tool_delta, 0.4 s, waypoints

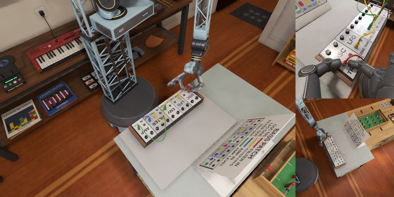R 198 909 686, -22 73 -64, -95 -1 31, 15, tips 0 -21 158, 30 124 157, 0 18 160, -30 116 165. Base. Camera 1787, -5 82 57, 100 6 0

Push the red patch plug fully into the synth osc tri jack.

R500500500500500500491t500505500i500500500m500495500r500509492 B500500500
